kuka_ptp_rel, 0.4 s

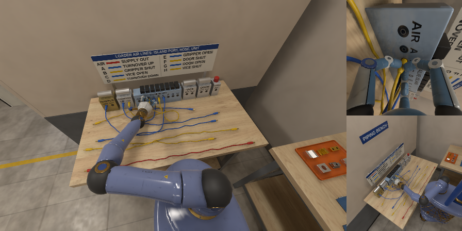R joints -79 85 -67 104 37 -8 77, 671 166 64, 91 -28 -31, 13 -51 85, 7, tips 0 -14 132, 6 4 128, -12 8 133. Torso joints 543. Base. Head -12 52. Camera 12 135 710, 60 -13 -79, -21 -98 0

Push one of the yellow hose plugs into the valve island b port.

PTP_REL {A1 -1.54, A2 -0.50, A3 0.27, A4 2.18, A5 0.20, A6 -0.74, A7 0.07}
GRIP(0.6)
SET_thumb({thumb_x 0.5, thumb_y 1.7, thumb_z -0.6})
SET_middle({middle_x 1.4, middle_y -0.2, middle_z -1.6})
SET_base({forward 0.6, left 0.0, turn_left -0.05})
